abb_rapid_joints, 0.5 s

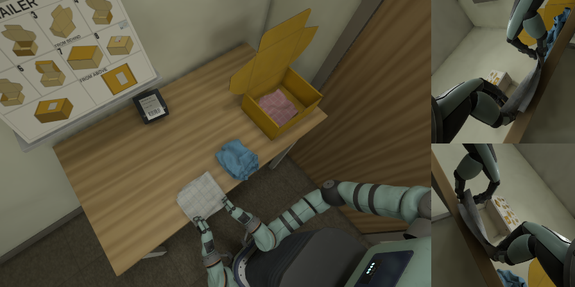R joints 36 9 -83 75 -40 -99 125, 456 31 20, 88 -12 -46, 47 25 85, 0, tips 12 30 105, 16 43 106, 3 43 105. L joints -6 1 -5 91 -46 28 15, 473 160 21, 89 -12 -45, -38 37 -85, 20, tips 13 -23 104, 18 -56 105, 4 -56 105. Torso joints 266. Base. Camera 384 190 897, 28 -31 -91, -70 -72 3
T_ROB_R: MoveAbsJ [35.8,8.8,-82.8,74.5,-40.1,-98.8,125.4], vmax, fine, tool0;
T_ROB_R: g_MoveTo 0.3;
T_ROB_R: Set_thumb [11.6,29.8,105.5];
T_ROB_R: Set_index [16.0,42.9,105.6];
T_ROB_R: Set_middle [3.4,42.5,105.2];
T_ROB_L: MoveAbsJ [-5.8,1.0,-5.0,91.0,-46.1,28.3,15.2], vmax, fine, tool0;
T_ROB_L: g_MoveTo 20.4;
T_ROB_L: Set_thumb [12.6,-22.7,104.5];
T_ROB_L: Set_index [18.1,-55.6,105.0];
T_ROB_L: Set_middle [3.5,-55.8,105.3];
Set_torso [266.4];
Set_base [0.0,0.0,0.0];

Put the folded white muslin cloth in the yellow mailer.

T_ROB_R: g_MoveTo 0.0;
T_ROB_R: Set_thumb [14.4,49.0,98.6];
T_ROB_R: Set_index [16.8,31.8,100.7];
T_ROB_R: Set_middle [3.9,37.1,102.5];
T_ROB_L: g_MoveTo 3.8;
T_ROB_L: Set_thumb [12.6,-31.2,104.5];
T_ROB_L: Set_index [18.1,-48.1,105.0];
T_ROB_L: Set_middle [3.6,-46.3,105.4];
Set_base [0.2,0.0,0.0];
